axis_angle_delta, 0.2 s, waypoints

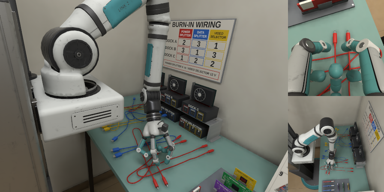R 315 -114 853, -17 -54 -82, -36 81 -46, 36, tips 0 -30 146, 29 -9 146, 16 22 108, 12 -17 93, -25 -8 108. Base. Camera -40 -470 1305, 55 75 -36, 82 -58 6

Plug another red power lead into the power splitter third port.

position: -0.3 -1.0 -1.2; rotation: -0.20 0.05 0.98 0.3; gripper: 3.6; thumb: 0.0 0.1 0.0; index: 0.0 0.1 0.0; middle: 0.0 0.0 0.0; ring: 0.0 0.0 0.0; little: 0.0 -0.1 0.1
